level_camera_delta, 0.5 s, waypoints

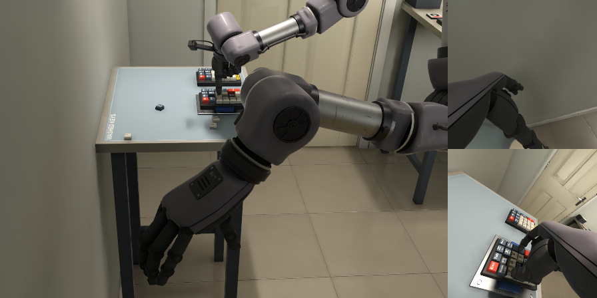R 12 635 1416, -1 100 1, 11 -1 99, 21, tips 15 20 125, 23 70 125, 5 44 74, -11 40 66, -27 38 59. L -25 486 552, 0 100 0, 94 0 35, 96, tips 15 12 123, 26 -105 124, 5 -106 125, -16 -106 122, -40 -102 103. Base. Camera 700, 2 51 86, 100 -4 0

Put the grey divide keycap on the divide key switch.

R367519477499422499497t500502499i500499500m500500500r500500500l500500499 L500500500
